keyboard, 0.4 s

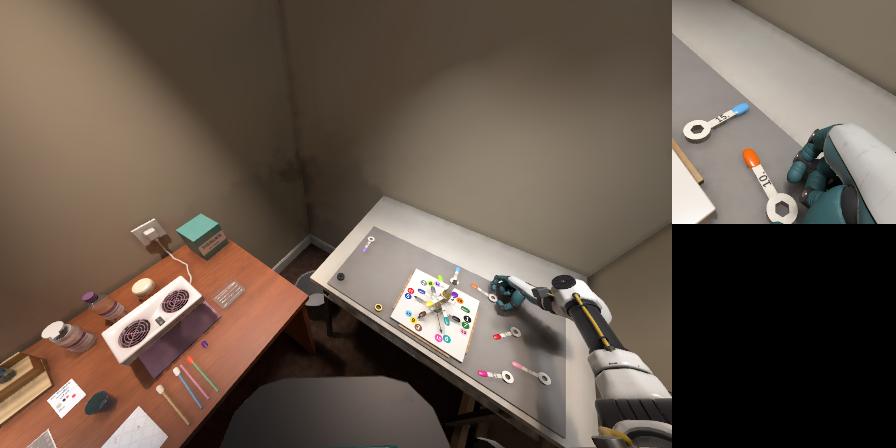R 526 711 352, -42 90 6, 15 1 99, 21, tips 17 21 107, 17 72 108, 7 44 74, -10 40 66, -21 39 60. Base. Camera 1516, 0 71 70, 100 0 0

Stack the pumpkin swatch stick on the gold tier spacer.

> f9 w1 e1 x1
